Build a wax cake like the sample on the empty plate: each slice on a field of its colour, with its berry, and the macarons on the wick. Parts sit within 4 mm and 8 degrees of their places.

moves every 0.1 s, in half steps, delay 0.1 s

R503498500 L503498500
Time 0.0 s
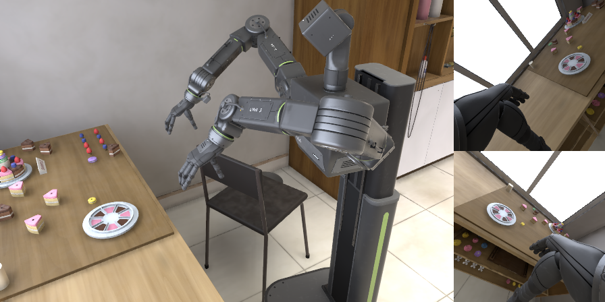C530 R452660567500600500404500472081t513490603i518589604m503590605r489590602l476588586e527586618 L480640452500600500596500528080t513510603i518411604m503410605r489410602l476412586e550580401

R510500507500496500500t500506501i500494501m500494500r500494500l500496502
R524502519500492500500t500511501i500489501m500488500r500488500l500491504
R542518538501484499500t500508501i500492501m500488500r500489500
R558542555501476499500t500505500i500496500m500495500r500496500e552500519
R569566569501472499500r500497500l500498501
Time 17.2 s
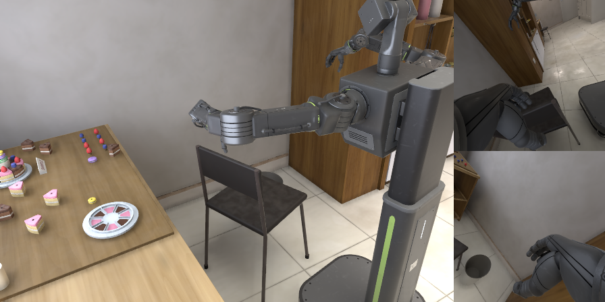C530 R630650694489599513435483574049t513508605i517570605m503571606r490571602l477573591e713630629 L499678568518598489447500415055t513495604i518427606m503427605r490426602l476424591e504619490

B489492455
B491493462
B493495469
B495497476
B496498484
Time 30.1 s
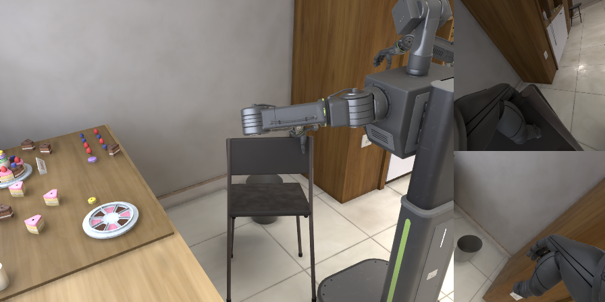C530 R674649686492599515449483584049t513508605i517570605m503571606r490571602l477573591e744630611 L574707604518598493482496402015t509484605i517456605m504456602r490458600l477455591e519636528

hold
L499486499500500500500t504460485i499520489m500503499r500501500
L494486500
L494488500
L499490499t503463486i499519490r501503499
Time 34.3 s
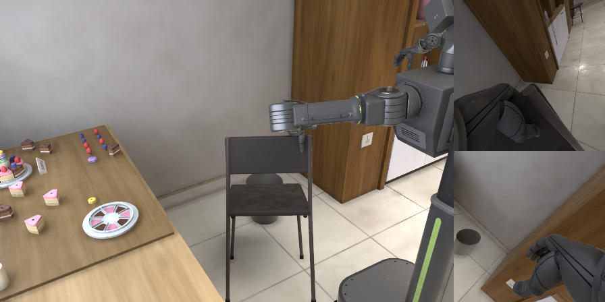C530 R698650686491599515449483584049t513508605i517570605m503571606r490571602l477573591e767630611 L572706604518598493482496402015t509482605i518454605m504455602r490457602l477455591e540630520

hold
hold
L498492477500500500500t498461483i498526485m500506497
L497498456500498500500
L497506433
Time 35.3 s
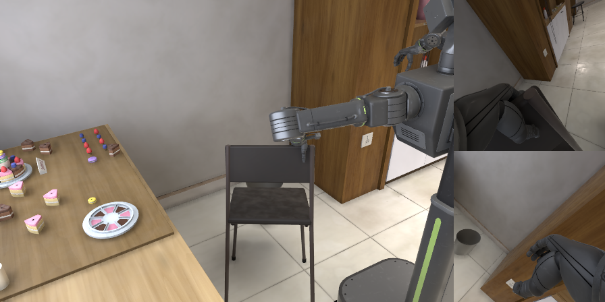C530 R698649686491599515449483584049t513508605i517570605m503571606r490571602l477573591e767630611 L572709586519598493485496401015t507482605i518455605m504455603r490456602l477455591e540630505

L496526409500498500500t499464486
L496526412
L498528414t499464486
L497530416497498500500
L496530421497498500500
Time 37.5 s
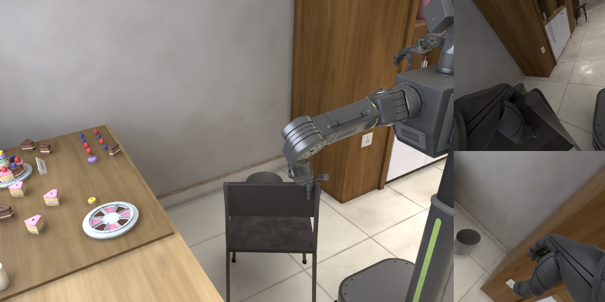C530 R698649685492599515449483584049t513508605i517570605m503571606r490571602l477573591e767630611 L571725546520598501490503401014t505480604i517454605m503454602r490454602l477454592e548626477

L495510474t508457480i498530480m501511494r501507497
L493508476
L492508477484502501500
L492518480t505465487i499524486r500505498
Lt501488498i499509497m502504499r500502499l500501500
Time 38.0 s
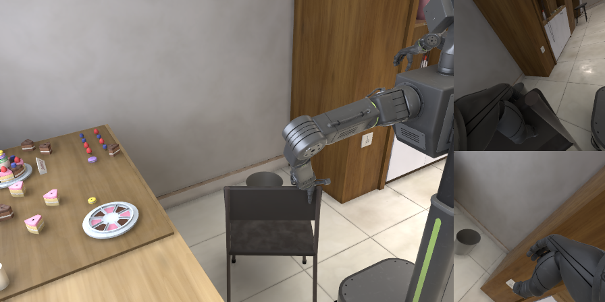C530 R698649685492599515449483584049t513508605i517570605m503571606r490571602l477573591e767630611 L571726542519598502491503400014t505480604i517454605m500453603r490454602l477454592e548625476

Lt500501500i500499500m501500500r500499500l500499500
L486512491t500501500m500499500l500498500
Lt500501500i501499500m499498500r501498500l500498500
Lt500500499i500499500m499498500r501498500l500497500
Lt501500500i500494499m499494500r500495499l500494500
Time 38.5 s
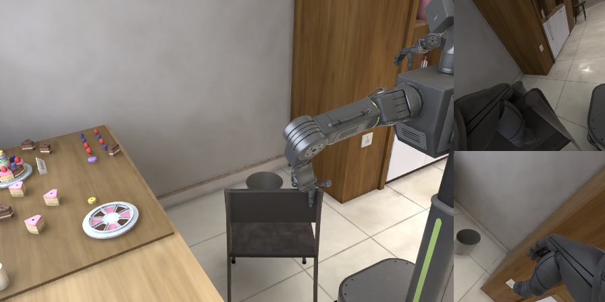C530 R698649685491599515449483584049t513508605i517570605m503571606r490571602l477573591e767630611 L571727540519598498490500401024t506486604i518450606m500450603r490450602l477451592e548625476

Lt503502500i500486499m500487501r500489499l499489500
Lt505500501m501489502r500491500l500490501
Lt505497501i500492500r500493501l500490500
Lt504494501r500495501l500493500
Lt502492500i500501500m502499500
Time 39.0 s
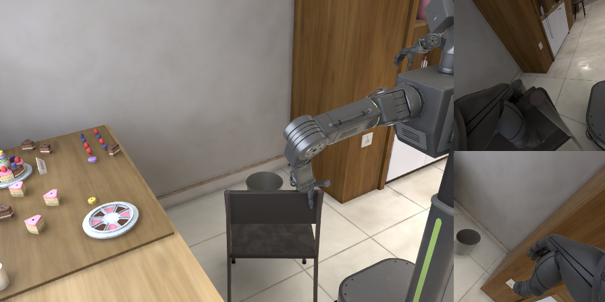C530 R698649685491599515449483584049t513508605i517570605m503571606r490571602l477573591e767630611 L570728539518598497490499401041t514491604i518437605m501438605r490440602l477437592e549625476

Lt501491500
Lt500490500
Lt499491500
L498504507t498491500
hold
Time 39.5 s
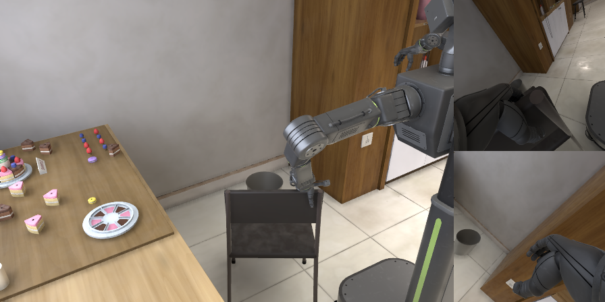C530 R698649685491599515449483584049t513508605i517570605m503571606r490571602l477573591e767630611 L570727539518598497490498401035t515485604i518437605m503437605r490437602l477435592e549625476

Lt498493500
Lt498494500
Lt498495500
Lt498495500
Lt498495500
R498504504t499497500i500503500m500503500r500502500l500503500 L497504506t498499500i500497500m500497500r500497500l500497500
R498510504494502503500t499491500i500509500m500509500r500508500l500507499 L497492500t498505500i500492500m500492500r500492500l500494500
R496520504490504507500t500489500i500511500m500511500r500510500l500508498 L496478493t498507500
R493536504480510514500r500508500l500506498 L496462493t498506500l500495500
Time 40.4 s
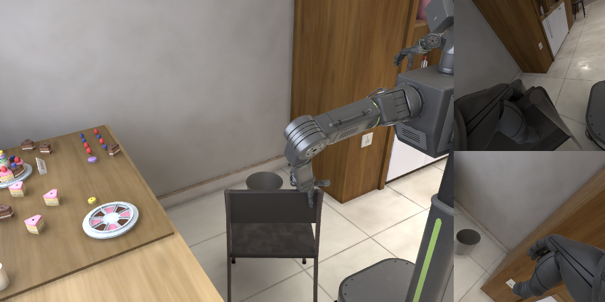C530 R698650685491599513449484585060t512503605i517576606m503576606r490576602l477578591e767630611 L570727539518598497490498401042t512488605i518433605m503432605r490433603l477431592e549624474

R494550503473514518500 L493448493t499505500
R494556500466516522500 L486420500t501502500
R494560497464518523500 L479396507500504500500
R492562497464520523500 L473388515500516506500t502500500
R493564496464520523500 L474394522501528510500
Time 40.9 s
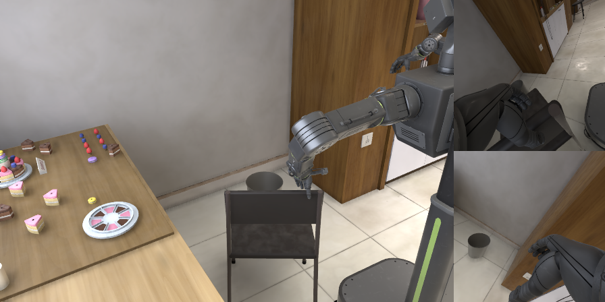C530 R696661686477597493460497592072t513497605i517582605m503582606r490582602l477581589e765634612 L566711540518598495488497401050t512492605i518430605m503429605r490430602l477427592e556617464

R493562496463520522500 L477404531503538514500
R496562496463520522500 L481414538505544514500
R497562494464522520500 L486420546507546516500
R497562491464522520500 L492424555510546516500
R499562490464524520500 L500428566510546516500
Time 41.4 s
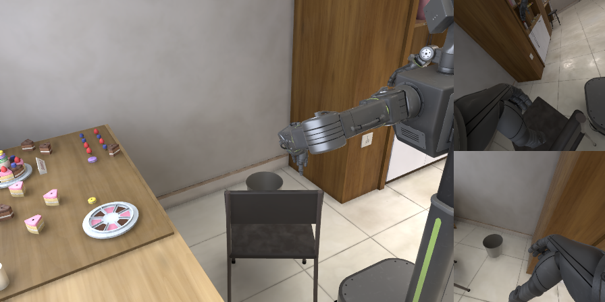C530 R694675684459587473474518595072t513497605i517582605m503582606r490582602l477581589e762639613 L562691548506600494461497408050t513492605i518430605m503429605r490430602l477427592e556617464

R499560490464524520500 L507430577511546514500
R500560489463524519500 L517430589511546514500
R502560487464524518500 L526430600512544513500
R502560487464524518500 L537432608514542512500
R503562486464524518500 L546434611515540510500
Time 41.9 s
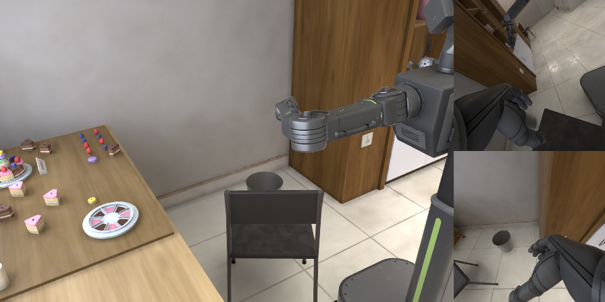C530 R693688682441570460486540590072t513497605i517582605m503582606r490582602l477581589e761645613 L564676567494600502432497426050t513492605i518430605m503429605r490430602l477427592e547622479

R506562486464526518500 L553438613514536509500
R506560483464526518500 L556440613513532507500e465512631
R507560482464526515500 L561444613511530506500e475504635
R509560480464526515500 L563446612511528506500e484496634
R510562479464526515500 L567448610513526505500
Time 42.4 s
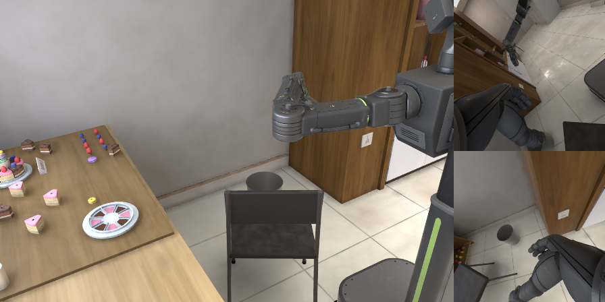C530 R694700679425550456496562578072t513497605i517582605m503582606r490582602l477581589e759650612 L575663592490599513416498446050t513492605i518430605m503429605r490430602l477427592e540624507

R513562479464528515500 L568448609513524505500
R515562478464528515500 L571448609511524503500
R515560475466528513500e495524491 L573448608511522503500
R516560473466528513500 L571452603510520502500
R518560472464528512500 L569454598510518502500e542478613
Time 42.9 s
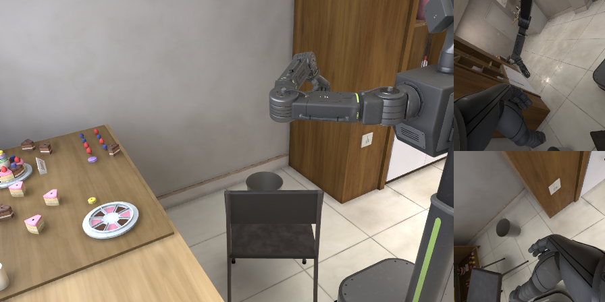C530 R696713674412530463502581559072t513497605i517582605m503582606r490582602l477581589e758656609 L590652616491597522407499463050t513492605i518430605m503429605r490430602l477427592e543622536

R519560471464528512500 L559460585507516502500
R520560469464528512500 L548468567507512502500
R522560468466530511500 L534478547506508500500
R523560467466530511500 L522486529
R525560465466530511500 L510492513503502500500
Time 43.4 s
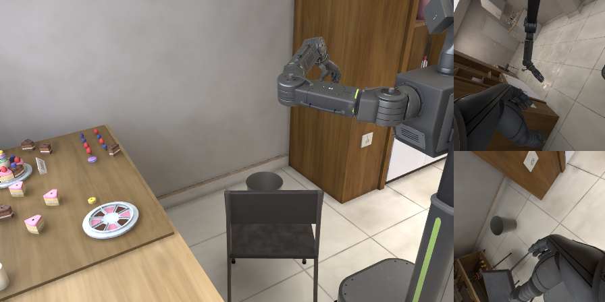C530 R700726669403513477504594535072t513497605i517582605m503582606r490582602l477581589e758663605 L602645633492596526404500472050t513492605i518430605m503429605r490430602l477427592e551619553

R526558464466530511500
R525558462467530509500
R526554464469528508500
R523548467473526507500
R520538472477520505500
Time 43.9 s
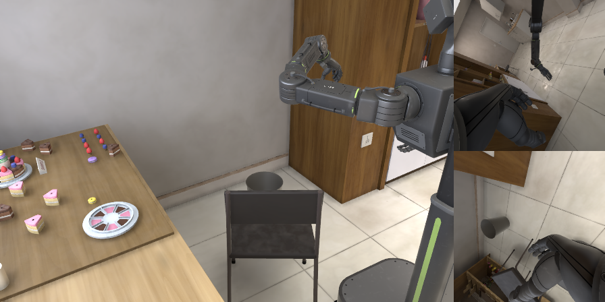C530 R706739662400502497502600510072t513497605i517582605m503582606r490582602l477581589e757669600 L603644634492596527404500473050t513492605i518430605m503429605r490430602l477427592e552618553

R515526478484514504500
R510516485490510501500
hold
R502502496
R500498497500500500500
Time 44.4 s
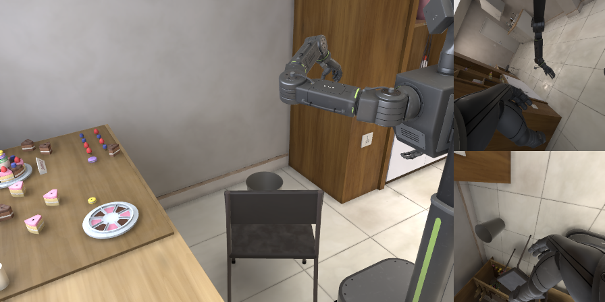C530 R708744659400500507500600500072t513497605i517582605m503582606r490582602l477581589e757671598 L602644634492596527404500473050t513492605i518430605m503429605r490430602l477427592e552618553

hold
R499498499
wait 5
R497496497 L497498497
hold
hold
hold
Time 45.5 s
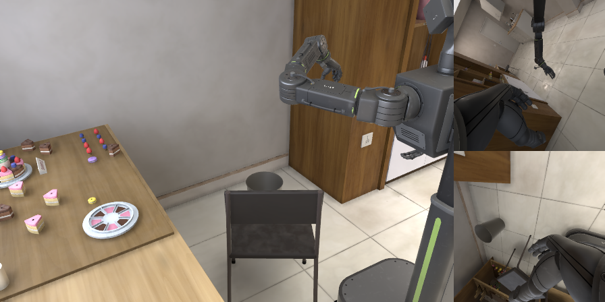C530 R708744659400500507500600500072t513497605i517582605m503582606r490582602l477581589e757671598 L602644634492596527404500473050t513492605i518430605m503429605r490430602l477427592e552618553

hold
B501499504
B502497511
B503495521
B504493529
B506491537
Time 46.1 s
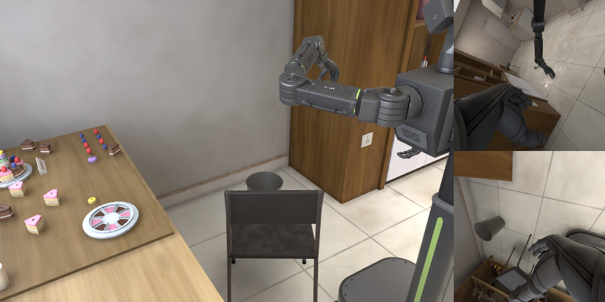C530 R702744663400500501500600500072t513497605i517582605m503582606r490582602l477581589e753671604 L597644632491596527405500468050t513492605i518430605m503429605r490430602l477427592e551618549

B507489545
B508488552
B509487559
B511485565
B512483570
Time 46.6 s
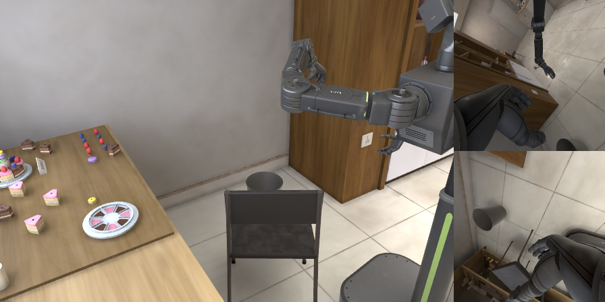C530 R677744673402500482500600500072t513497605i517582605m503582606r490582602l477581589e739671626 L580644623486596524413500450050t513492605i518430605m503429605r490430602l477427592e551618532

B513482575
B513482579
B514481582
B514481584
B514480586
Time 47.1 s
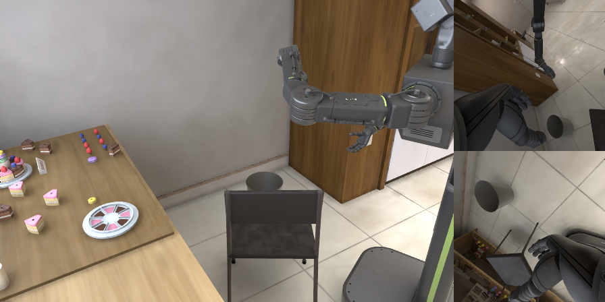C530 R638744679411500455500600500072t513497605i517582605m503582606r490582602l477581589e711671651 L560644603479596519431500427050t513492605i518430605m503429605r490430602l477427592e557618508

B514480587
B515480587
R501498499 B515481585
B514481583
B513482580
